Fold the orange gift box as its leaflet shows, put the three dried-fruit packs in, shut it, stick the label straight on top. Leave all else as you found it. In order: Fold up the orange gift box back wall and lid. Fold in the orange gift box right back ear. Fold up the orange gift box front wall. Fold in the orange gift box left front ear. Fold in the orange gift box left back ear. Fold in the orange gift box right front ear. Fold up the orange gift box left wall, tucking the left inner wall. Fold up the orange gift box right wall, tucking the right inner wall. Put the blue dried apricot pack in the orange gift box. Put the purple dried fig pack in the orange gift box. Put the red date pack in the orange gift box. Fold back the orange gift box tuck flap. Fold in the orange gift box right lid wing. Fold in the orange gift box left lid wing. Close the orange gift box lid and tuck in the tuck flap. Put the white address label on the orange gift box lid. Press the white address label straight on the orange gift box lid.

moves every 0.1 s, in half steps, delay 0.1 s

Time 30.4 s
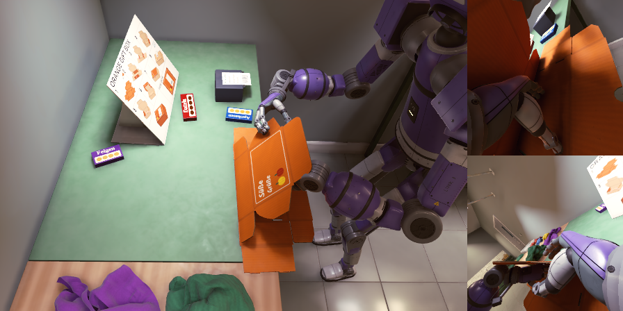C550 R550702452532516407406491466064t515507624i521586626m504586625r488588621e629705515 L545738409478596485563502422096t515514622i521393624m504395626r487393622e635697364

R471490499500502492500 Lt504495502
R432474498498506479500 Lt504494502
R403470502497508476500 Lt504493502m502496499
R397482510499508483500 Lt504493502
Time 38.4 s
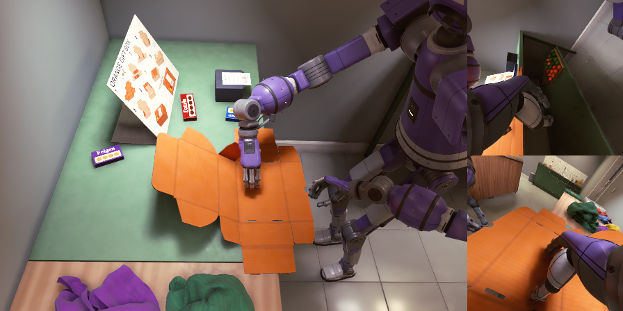C550 R534736427512599500502500400083t515497624i521596626m504596625r487596622e582680494 L589751413442579480531499405021t515471624i521435625m504434625r488434622e676688353

R500526500
R501526502
Rm498504501
R502526507505500497500t500502500
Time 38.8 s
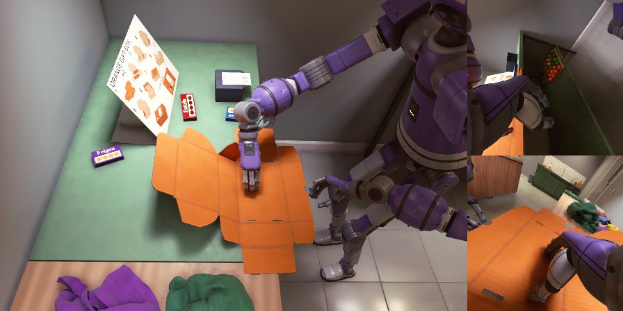C550 R533737426511599498502498400083t515496624i521596626m505593624r487596622e582680493 L590751413442579480531499405023t515472624i521434625m504434625r488434622e676688353

Rt500503500m498506502 L496500499
Rm497506502
Rm497507503
Rt499503501
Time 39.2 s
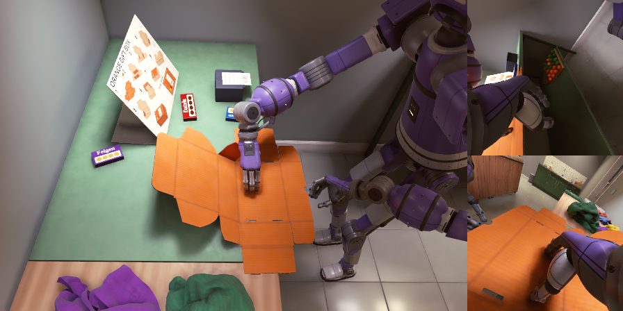C550 R533737426511599498502498400083t515496624i521596626m505593624r487596622e582680493 L590751413442579480531499405023t515472624i521434625m504434625r488434622e676688353

Rt499504501m497508503 L494500498
L494498498
Rm497509502
Rm496510502 L496500499
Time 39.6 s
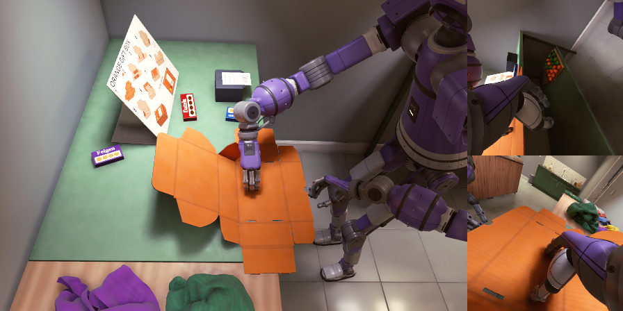C550 R533737426511599498502497400083t515497624i521596626m505593625r487596622e582680494 L589750413442579480531499405023t515472624i521434625m504434625r488434622e676688353

hold
Rt499504501m496511502
L487500496
L464496489
Rm496512501 L452482485
L463456491
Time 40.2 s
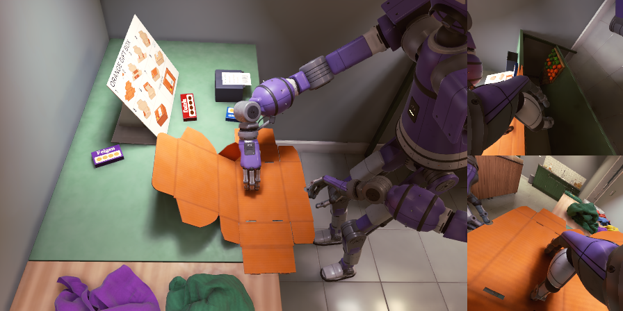C550 R533737427511599497502497400082t515498625i521596626m504594626r487596622e582680494 L585750412442579480531498405023t515472624i521434625m504434625r488434622e671688351

Rt500503500 L468434496e474492482
Rt502502500m498511501 L461430498501500498500r498496501e465494483
Ri500499500m501503500 L447432496503500490500r498495501e441494482
Rt502506501i500496501m502498500 L437440495509498478500r498494501
